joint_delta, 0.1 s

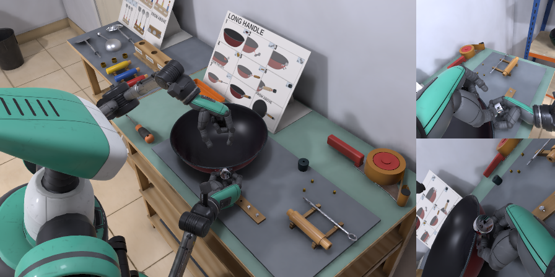R joints 27 13 -37 123 14 -45 99, 514 109 72, 17 98 -13, 95 -19 -22, 0, tips 17 35 106, 19 54 108, 7 44 66, -10 41 59, -21 41 54. L joints 80 53 -33 124 79 -81 53, 504 92 212, -7 -45 -89, -96 27 -6, 22, tips 15 -21 124, 15 -73 126, 7 -43 74, -10 -40 66, -21 -39 60. Torso joints 108. Base. Camera 298 -659 952, 17 71 -68, 95 -30 -8

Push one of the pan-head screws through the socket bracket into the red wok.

R501500500501499498499500t501503499i501496498m500501499r500500499l500500500 L500500500500500500500499t500500500i500500500m500500500r500501499l500500499 B500500500
